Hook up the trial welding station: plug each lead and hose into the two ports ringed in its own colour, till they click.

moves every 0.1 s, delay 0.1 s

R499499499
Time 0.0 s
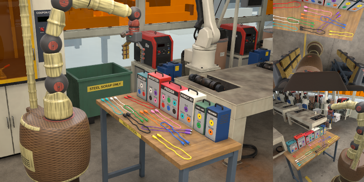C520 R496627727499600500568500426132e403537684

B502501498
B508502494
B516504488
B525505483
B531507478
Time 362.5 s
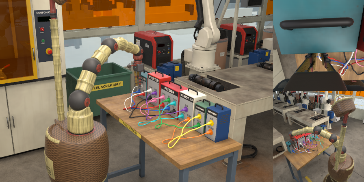C520 R504714874503600501552500414015e455615783

hold
hold
hold
hold
hold
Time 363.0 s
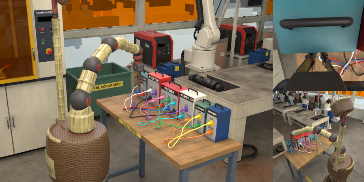C520 R504714873504600502552500415017e454613781

hold
hold
hold
hold
R494477495
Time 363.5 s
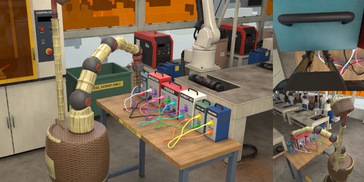C520 R503714873503600502552500415029e454613781

R486457490500500500505
R474451483
R464465475499500500511
R457477473
R455483473500500500516
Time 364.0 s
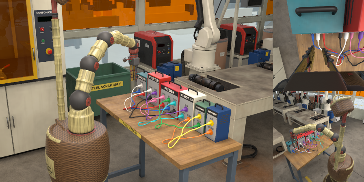C520 R494699867504600502552500415030e447602773

R455486472
R458486472499501501506
R464487476
R471490482499500501500
R480493488
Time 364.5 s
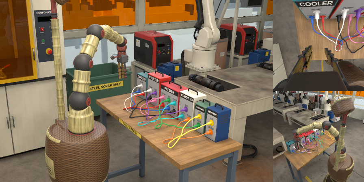C520 R472691854504600502552500414049e434589758

R488495492
R495497495
R498498497
hold
hold
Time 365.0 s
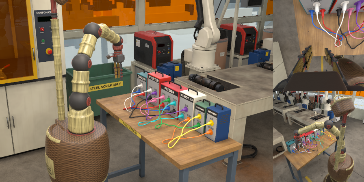C520 R466690851503600502552499415049e432587754

hold
hold
hold
hold
hold
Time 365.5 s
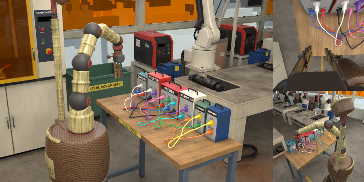C520 R466690851503600501552499415049e432587754

hold
hold
hold
hold
hold
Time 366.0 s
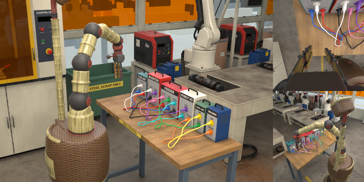C520 R466690851503600501552499415049e432587754

done
